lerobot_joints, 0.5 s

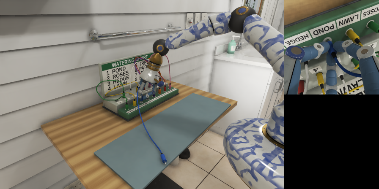R joints 24 58 60 88 -47 46 -14, 613 189 68, 17 31 -94, 51 79 35, 9, tips 0 -13 145, 11 6 146, -11 6 146. Torso joints 516. Base. Camera -53 631 446, 76 -50 -42, -56 -83 -1
{"j1.pos": 24.1, "j2.pos": 58.5, "j3.pos": 59.9, "j4.pos": 88.1, "j5.pos": -47.0, "j6.pos": 45.9, "j7.pos": -14.2, "grip.pos": 6, "thumb_x.pos": 0.0, "thumb_y.pos": -12.7, "thumb_z.pos": 145.3, "index_x.pos": 11.1, "index_y.pos": 5.8, "index_z.pos": 145.7, "middle_x.pos": -11.2, "middle_y.pos": 5.7, "middle_z.pos": 145.7, "t1.pos": 515.7, "forward.pos": 0.0, "left.pos": 0.0, "turn_left.pos": 0.0}

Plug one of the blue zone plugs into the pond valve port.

{"j1.pos": 23.6, "j2.pos": 59.5, "j3.pos": 58.8, "j4.pos": 88.2, "j5.pos": -47.7, "j6.pos": 44.7, "j7.pos": -14.0, "grip.pos": 10, "thumb_x.pos": 0.0, "thumb_y.pos": 8.8, "thumb_z.pos": 132.2, "index_x.pos": -17.1, "index_y.pos": -10.1, "index_z.pos": 123.6, "middle_x.pos": 16.9, "middle_y.pos": -10.2, "middle_z.pos": 123.6, "t1.pos": 515.5, "forward.pos": 0.0, "left.pos": 0.0, "turn_left.pos": 0.0}
